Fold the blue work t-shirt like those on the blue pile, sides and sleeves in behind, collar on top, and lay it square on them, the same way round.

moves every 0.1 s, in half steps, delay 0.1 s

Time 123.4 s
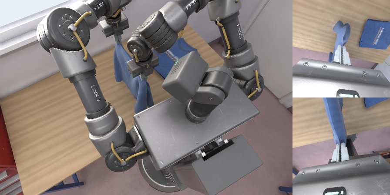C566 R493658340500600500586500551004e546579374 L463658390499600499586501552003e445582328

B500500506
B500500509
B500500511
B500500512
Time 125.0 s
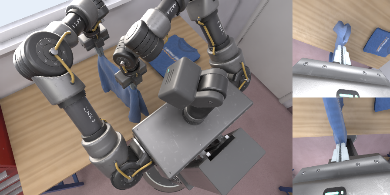C566 R481658329500600500574500568004e526579374 L441658371499600499573501568003e437582308

B500500522
B500500521
B500500521
B500500520
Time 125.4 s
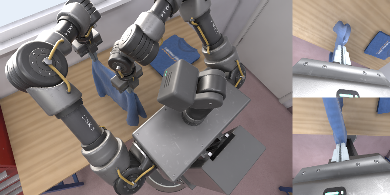C566 R478658326500600500570500572004e522579373 L436658366499600499569501572003e435582303

B500500518
B500500515
B500500514
B500500512
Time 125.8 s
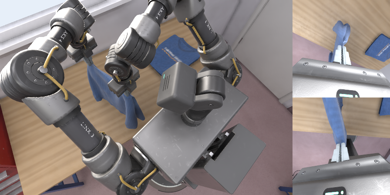C566 R476658322500600500566500575004e517579372 L432658360499600499565501576003e434582297

B500500510
B500500507
B500500504
hold
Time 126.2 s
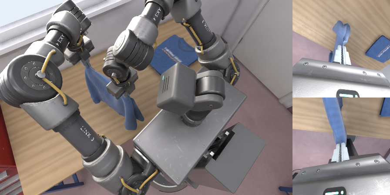C566 R475658321500600500564500577004e514579371 L430658357499600499563501578003e434582293

hold
hold
hold
hold
hold
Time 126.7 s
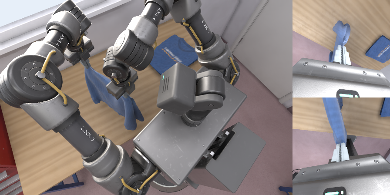C566 R475658321500600500564500577004e514579371 L430658357499600499563501578003e434582293

hold
hold
hold
hold
hold
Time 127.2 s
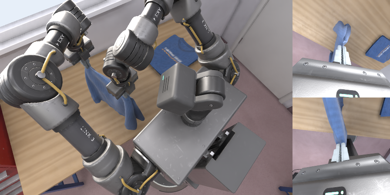C566 R475658321500600500564500577004e514579371 L430658357499600499563501578003e434582293

hold
hold
R498500499 L498500499
R495500497499502502500 L496500498500502500500
